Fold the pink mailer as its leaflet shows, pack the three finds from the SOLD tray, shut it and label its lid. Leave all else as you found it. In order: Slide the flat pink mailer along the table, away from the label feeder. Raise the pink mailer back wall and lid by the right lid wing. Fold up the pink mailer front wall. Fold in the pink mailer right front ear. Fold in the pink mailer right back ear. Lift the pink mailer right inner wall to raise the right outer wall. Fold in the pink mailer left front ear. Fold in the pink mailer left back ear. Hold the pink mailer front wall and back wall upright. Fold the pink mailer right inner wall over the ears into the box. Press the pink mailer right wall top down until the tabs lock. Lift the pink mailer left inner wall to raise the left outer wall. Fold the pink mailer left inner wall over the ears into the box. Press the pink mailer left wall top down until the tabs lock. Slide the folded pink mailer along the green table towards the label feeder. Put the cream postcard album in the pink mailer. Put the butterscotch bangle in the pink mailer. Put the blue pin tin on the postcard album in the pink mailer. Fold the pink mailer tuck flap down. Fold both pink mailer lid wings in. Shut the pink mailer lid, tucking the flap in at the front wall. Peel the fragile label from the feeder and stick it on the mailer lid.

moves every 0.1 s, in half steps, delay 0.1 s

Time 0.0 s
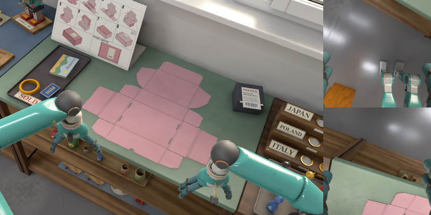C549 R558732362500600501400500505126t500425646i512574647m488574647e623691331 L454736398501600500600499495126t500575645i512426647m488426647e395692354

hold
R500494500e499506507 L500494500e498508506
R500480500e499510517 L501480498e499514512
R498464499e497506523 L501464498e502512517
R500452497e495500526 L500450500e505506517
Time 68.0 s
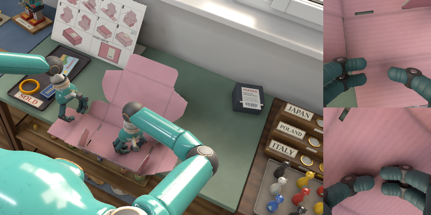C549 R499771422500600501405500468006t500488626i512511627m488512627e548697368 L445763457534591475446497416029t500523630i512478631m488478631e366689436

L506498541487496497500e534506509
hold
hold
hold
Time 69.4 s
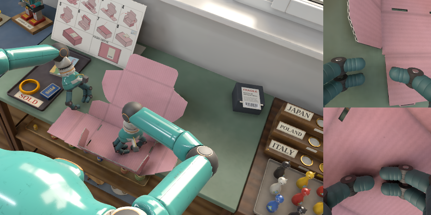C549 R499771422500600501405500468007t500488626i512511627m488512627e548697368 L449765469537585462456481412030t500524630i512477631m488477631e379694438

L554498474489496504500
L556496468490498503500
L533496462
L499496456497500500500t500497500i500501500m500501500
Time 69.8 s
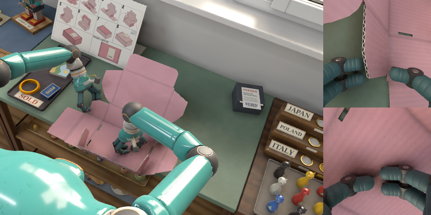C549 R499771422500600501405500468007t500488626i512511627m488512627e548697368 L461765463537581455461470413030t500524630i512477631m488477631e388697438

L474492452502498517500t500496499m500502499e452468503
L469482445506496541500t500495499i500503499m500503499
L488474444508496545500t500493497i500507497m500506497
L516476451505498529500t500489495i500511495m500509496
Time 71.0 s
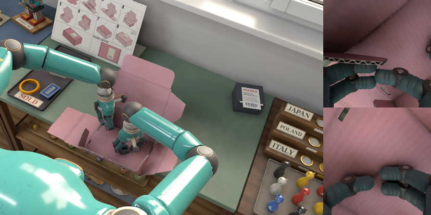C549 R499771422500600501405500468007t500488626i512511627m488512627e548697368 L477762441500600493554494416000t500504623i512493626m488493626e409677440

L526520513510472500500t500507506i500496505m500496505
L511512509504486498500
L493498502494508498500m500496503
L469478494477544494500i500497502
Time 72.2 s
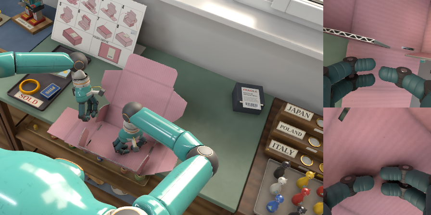C549 R499771422500600501405500468007t500488626i512511627m488512627e548697368 L454759449528588462465473410004t500511629i512490631m488490630e368695435

L461502505490512439500t500519501i500481500m500481500
L486510502489510443500t500522505i500475508m500475508
L506514499491510444500t500521512i500474516m500473516
L512516497491510444500t500525514i500473514m500473514
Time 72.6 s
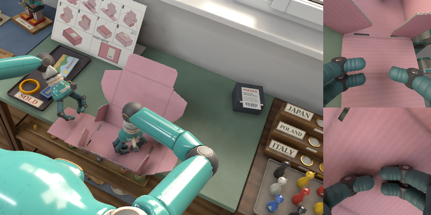C549 R499771422500600501405500468007t500488626i512511627m488512627e548697368 L447759449560564453448487416045t500531633i512469635m488469635e358705428

L514514498491510447500t500526510i500477507m500477507
L511512499494506465500t500528505i500475502m500476502
L506506499498504486500t500520502i500481501m500481501
Lt500513501i500488501m500488501
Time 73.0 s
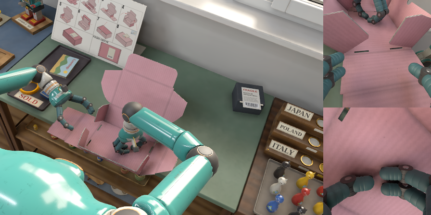C549 R499771422500600501405500468007t500488626i512511627m488512627e548697368 L449760448574541446441500419109t500563646i512437647m488438647e361715424

Lt500506500i500492500m500492500
Lt500505499
hold
hold
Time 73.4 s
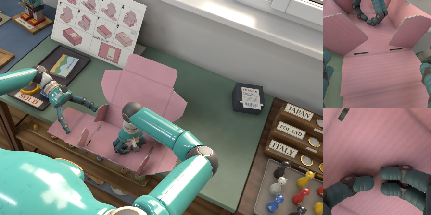C549 R499771422500600501405500468007t500488626i512511627m488512627e548697368 L449760448574540446440501420126t500573646i512426647m488427647e361715424

Lt500504498i500497498m500497498
Lt500512493i500488494m500488494
Lt500521486i500479487m500478487
Lt500523483i500476484m500476484
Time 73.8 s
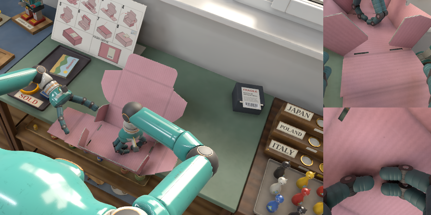C549 R499771422500600501405500468007t500488626i512511627m488512627e548697368 L449760448574541446440501420126t500582642i512419644m488419644e361715424

Lt500517486i500482487m500482487
hold
hold
hold
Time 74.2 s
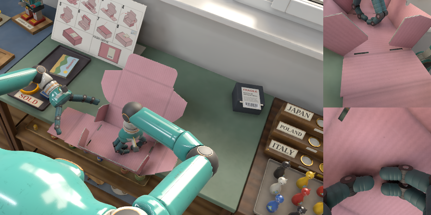C549 R499771422500600501405500468007t500488626i512511627m488512627e548697368 L449760448574541446440501420126t500601627i512399630m488399630e361715424

L540518514495494493500
L577532522491492488500
L582526509493494492500
L566512491e540510504
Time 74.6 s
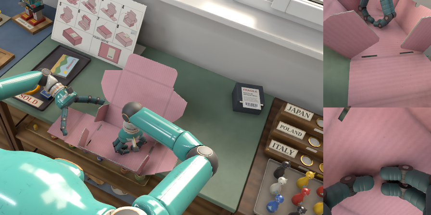C549 R499771422500600501405500468007t500488626i512511627m488512627e548697368 L459764450577534447443500418126t500602625i512398629m488398629e373721425

L538504471500500500500e504502498
L515502458500502500500
L493504448500502500500
L481500447500502500500
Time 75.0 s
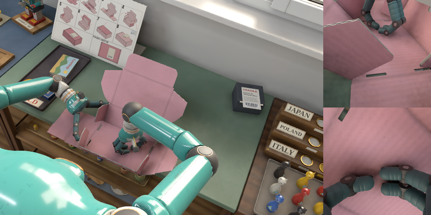C549 R499771422500600501405500468007t500488626i512511627m488512627e548697368 L466765444577534447443500418126t500602625i512398629m488398629e372721424

L484500452497498498500
L497500462497492495500
L510502475496484492500i500502502
L518502486495478491500
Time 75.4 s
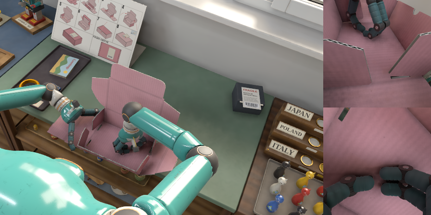C549 R499771422500600501405500468007t500488626i512511627m488512627e548697368 L463764434579532449446501416126t500602625i512396627m488398629e362723419

L520496498495482493500i500503502
L518488504497488498500t500496504m500505503
L514486508t500488510i500502501m500513508e497492508
L510490510500496500500t500488510e500490510
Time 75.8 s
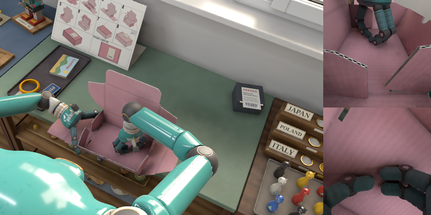C549 R499771422500600501405500468007t500488626i512511627m488512627e548697368 L467762433587527460458500409126t500601627i512399629m488401631e357725415

L508494509t500501498m500512507
L507498508t500500499i500503502m500497498
Lt500498501m500497498
Lt500495504m500495497
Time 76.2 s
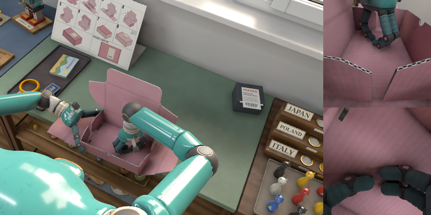C549 R499771422500600501405500468007t500488626i512511627m488512627e548697368 L468761434588527461459500409126t500597629i512401631m488409636e358724416

Li500501501m500500501
Lm500501501
Li500502502
hold
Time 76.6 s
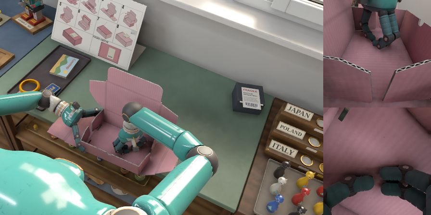C549 R499771422500600501405500468007t500488626i512511627m488512627e548697368 L468761434588527461459500409126t500595631i512401631m488406635e358724416

hold
R510504497498496499500 Li500503502
R514478496498492499500 Lt500498502
R511438496
R506404499500504503500 Lt500498502m500501501
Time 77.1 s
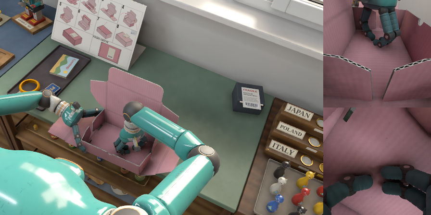C549 R500768422501600500406501465012t500485629i512514630m488514630e550694368 L468761435588527461459500409126t500595632i512403632m488407635e358724416

R509410495499524507500t500496500i500505500m500505501e524450489 Lt500497502i500502502m500502501
R516430490499546512500t500489502i500512500m500511501 Li500503502
R521440486499560517500t500485500i500515500m500515500
R524446483498566519500t500487500i500513500m500513500 Li500504502m500501500
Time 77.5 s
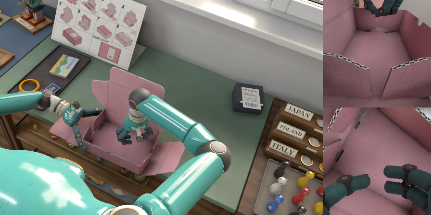C549 R502751421496600502402496482020t500481630i512518631m488518631e555686365 L468761435588527461459501409126t500593633i512403633m488408636e358724416

R525446484498566519500 Lt500497502i500505503m500503501
R528446484498564519500 L500502500t500498502
R545456469501546518500m500501500 Li500503502m500503502
R564466454504524518500 Lt500497502i500503502
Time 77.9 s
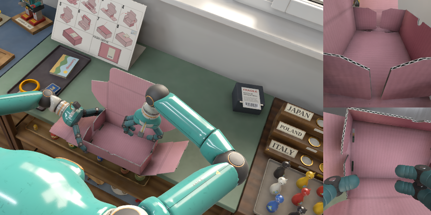C549 R508737416482598508408480534046t500468630i512531631m488531631e567682351 L468761435588527461459500409126t500593634i512406634m488410636e358724416

R580472444506510518500e560478392 Lm500503502
R587476439506502518500 Li500503502m500504502
R584482439506500518500 Lt500497502m500505502
R577488444506500518500 Lt500496502i500504502
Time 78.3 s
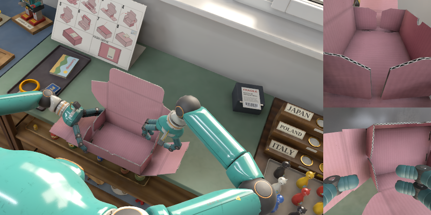C549 R523731405472595513414469539046t500468630i512531631m488531631e576679333 L468761435588527461459500409126t500592634i512406634m488411637e358724416

R568510452508500519500 Lt500496503i500504502m500505503
R559530460510500523500 Lt500496503m500505503
R554540464510500526500 Lm500506503
R549536467510500523500 Lt500495503m500507504
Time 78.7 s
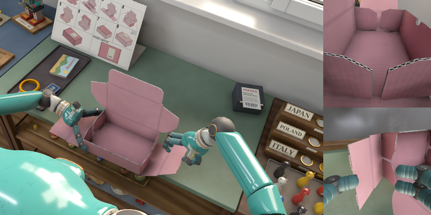C549 R539733394456587521421451536046t500468630i512531631m488531631e580677307 L468761435588527461459500409126t500591635i512409635m488413638e358724416

R532524479507500513500 Li500502502
Lm500507504
R500502500
Lt500496503i500503501m500507504
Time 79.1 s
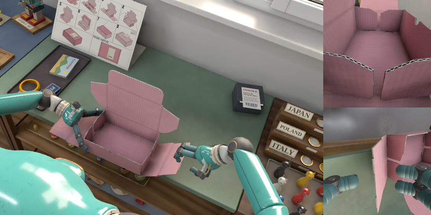C549 R544737390448582524425443534046t500468630i512531631m488531631e580677302 L468761435588527461459500409126t500589636i512410636m488414639e358724416

Lm500507504
Lt500496503
Lt500495503m500508504
Li500503502m500507503
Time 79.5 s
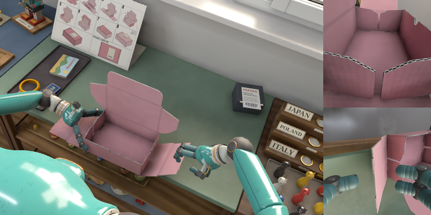C549 R544737390449582524425443534046t500468630i512531631m488531631e580677302 L468761435588527461459500409126t500589637i512412637m488415639e358724416

R514522496503500510500e499506492 Lt500495503
R536560483510500526500e498530480 Li500503502
R547592479515502532500e496558479
R539606483513502528500e492580491 Li500503502
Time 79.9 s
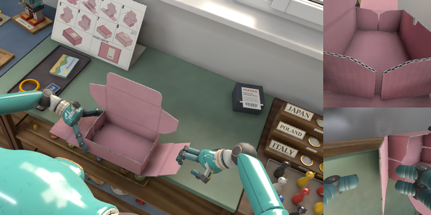C549 R549746387439574528432433531046t500468630i512531631m488531631e579684300 L468761435588527461459500409126t500588637i512414638m488416640e358724416

R515576494509500520500e490566503
R484528508508500516500e493536505
R461490517508500516500
R449468526510500523500
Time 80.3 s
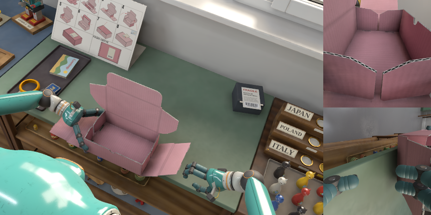C549 R551758387429563533443422526046t500468630i512531631m488531631e578693300 L468761435588527461459500409126t500588637i512414639m488416640e358724416

R446464536513500528500 Lt500497502i500502501m500503502
R443472547513500528500 Lt500501500i500501500m500500501
R443482552510500526500 Lt500502499i500498499m500499499
R443490557508500519500e480558538 Lt500503498i500497498m500498498
